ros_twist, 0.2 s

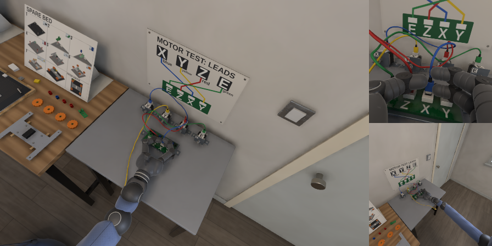R 874 -364 53, 99 5 -10, 6 -100 7, 5, tips 0 -16 158, 15 9 159, -15 14 160. Base. Camera 493 -522 838, 54 12 -83, 43 -89 15

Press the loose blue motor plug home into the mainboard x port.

twist: {linear: {x: 0.002, y: 0.002, z: -0.008}, angular: {x: 0.00, y: 0.00, z: 0.00}}
gripper: {position: 0.000}
thumb: {thumb_x: 0.000, thumb_y: 0.000, thumb_z: 0.000}
index: {index_x: 0.000, index_y: 0.000, index_z: 0.000}
middle: {middle_x: 0.000, middle_y: 0.000, middle_z: 0.000}
cmd_vel: {linear: {x: 0.000, y: 0.000}, angular: {z: 0.00}}
